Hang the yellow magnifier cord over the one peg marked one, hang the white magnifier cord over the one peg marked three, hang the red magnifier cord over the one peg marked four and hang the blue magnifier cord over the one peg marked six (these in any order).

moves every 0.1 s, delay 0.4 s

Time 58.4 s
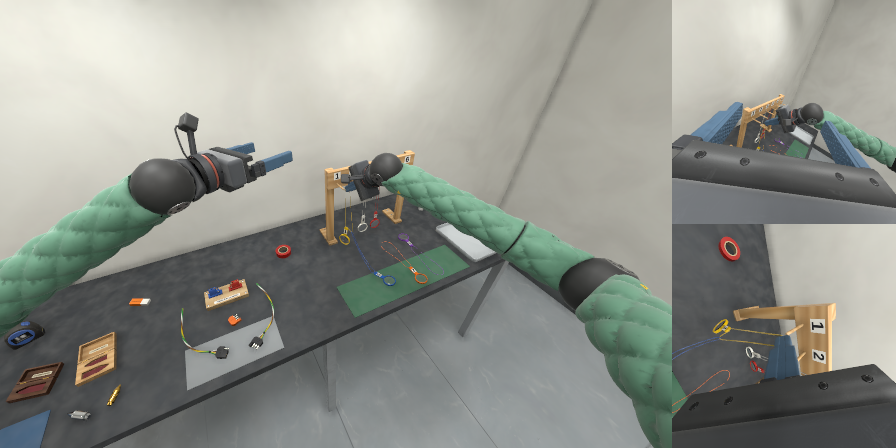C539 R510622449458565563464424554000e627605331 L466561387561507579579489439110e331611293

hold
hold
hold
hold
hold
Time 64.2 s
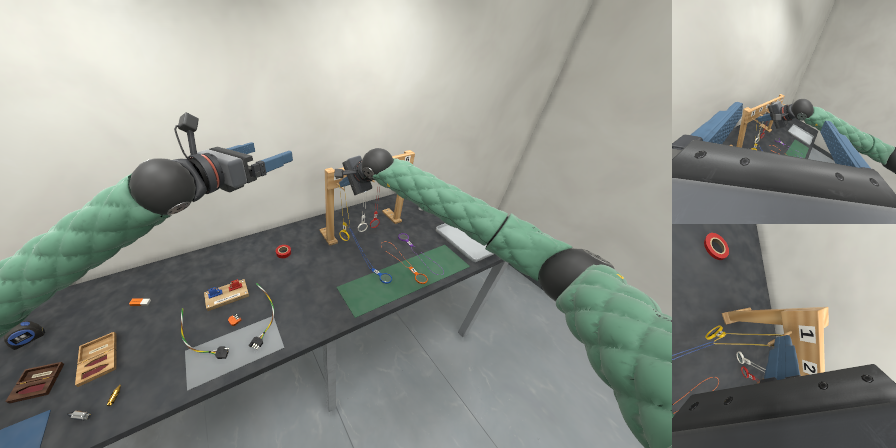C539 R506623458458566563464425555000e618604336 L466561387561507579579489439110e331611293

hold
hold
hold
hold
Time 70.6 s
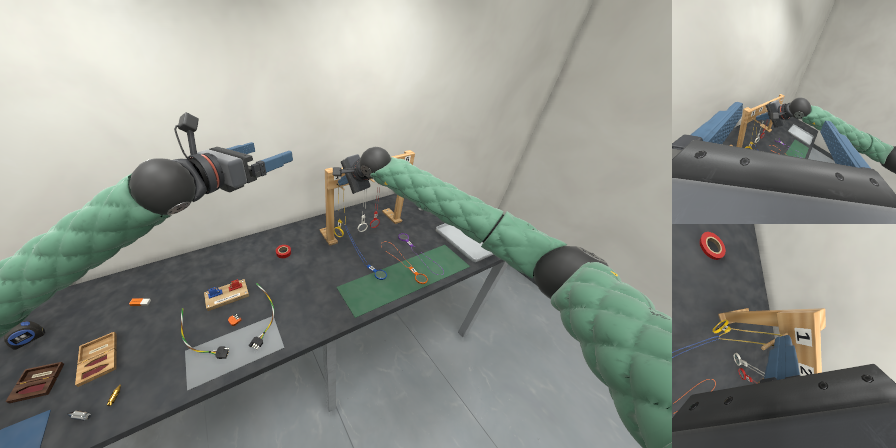C539 R505623461458565563464424554000e617604337 L466561387561507579579489439110e331611293

hold
hold
hold
hold
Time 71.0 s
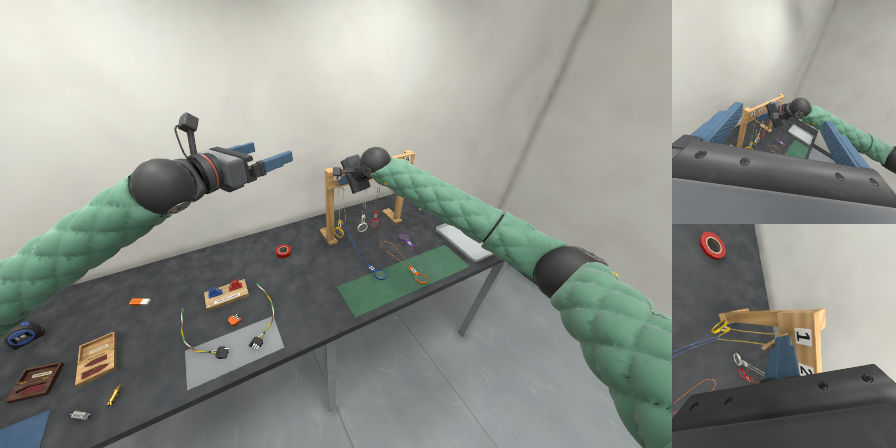C539 R505623461458565563464424554000e617604337 L466561387561507579579489439110e331611293

hold
hold
hold
hold
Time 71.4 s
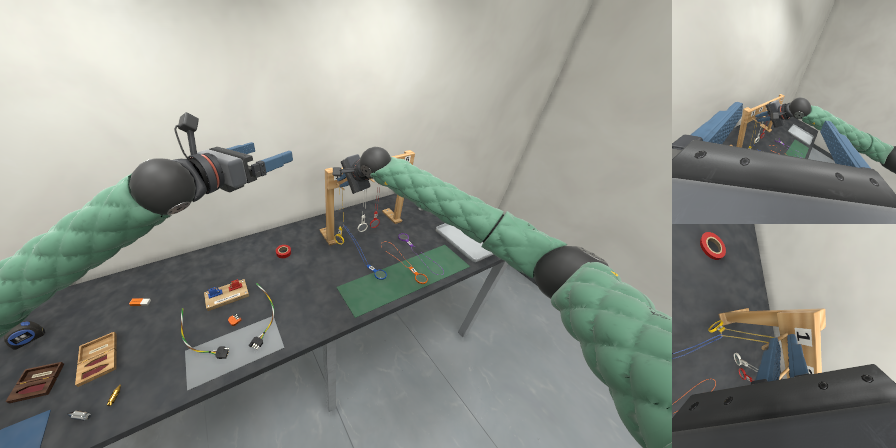C539 R505623461458566563464424555012e617604337 L466561387561507579579489439110e331611293

hold
hold
hold
hold
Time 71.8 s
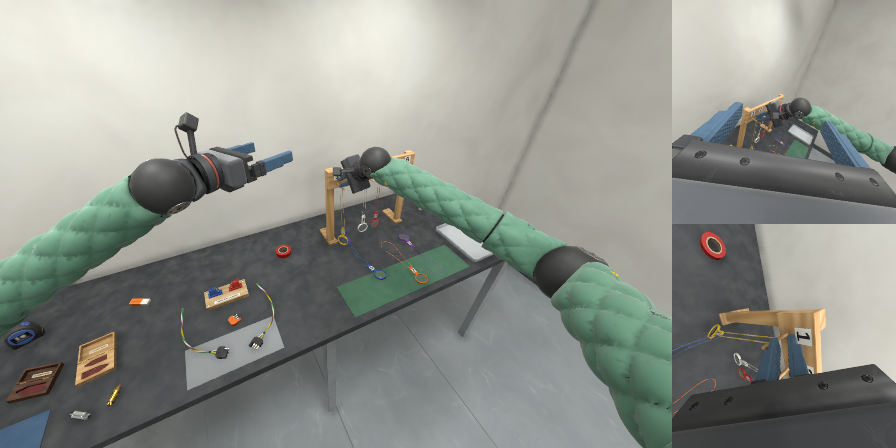C539 R505623461458566563464424555012e617604337 L466561387561507579579489439110e331611293

hold
hold
hold
hold
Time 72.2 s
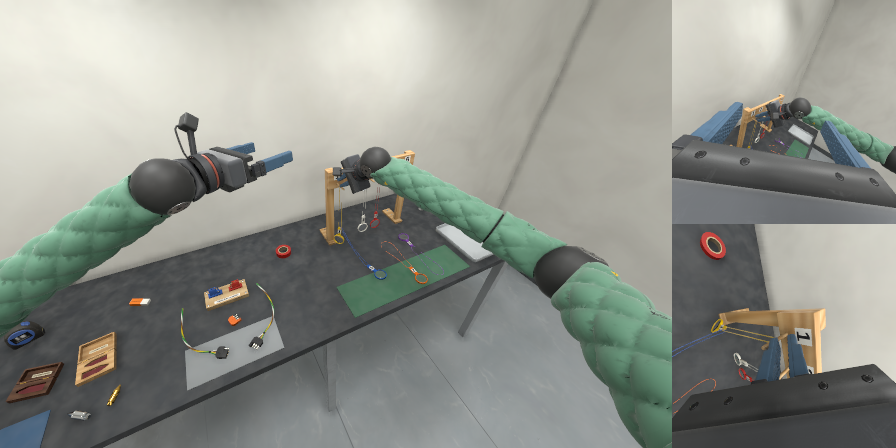C539 R505623461458566563464424555012e617604337 L466561387561507579579489439110e331611293

hold
hold
hold
hold
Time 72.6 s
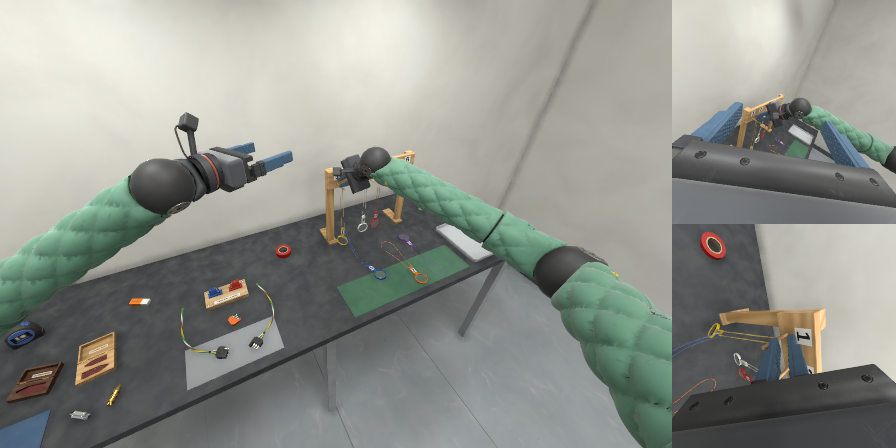C539 R505623461458566563464424555012e617604337 L466561387561507579579489439110e331611293

hold
hold
hold
hold
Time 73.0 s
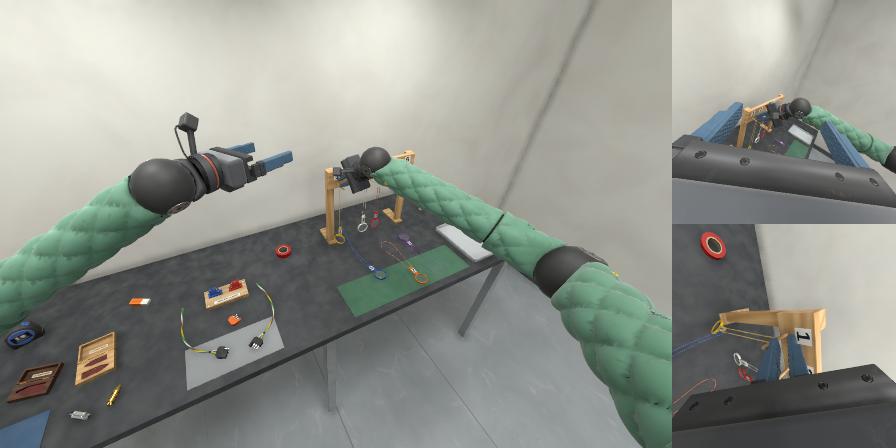C539 R505623461458566563464424555012e617604337 L466561387561507579579489439110e331611293

hold
hold
hold
hold
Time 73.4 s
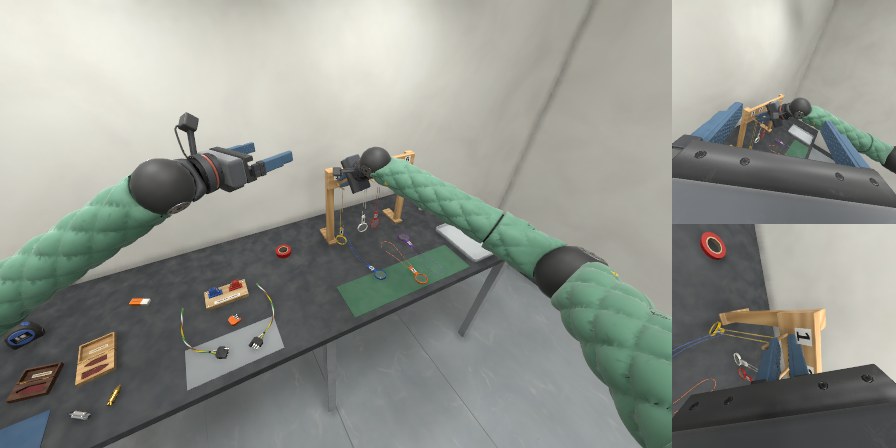C539 R505623461458566563464424555012e617604337 L466561387561507579579489439110e331611293

hold
R506496489499501501508
R512493478498503503500
R519491466496505505500
